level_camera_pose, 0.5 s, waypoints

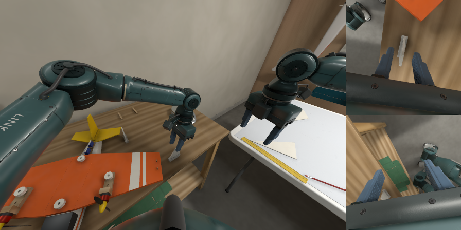R 270 282 272, 1 100 0, 41 -1 -91, 74. L 10 402 313, -21 97 -14, -57 0 82, 34. Base. Head 0 38. Camera 494, 0 62 79, 100 0 0
R568571318501600500541499409074 L503601328479597486443500582034 B500500500 E500500

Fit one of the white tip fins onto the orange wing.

L502619328
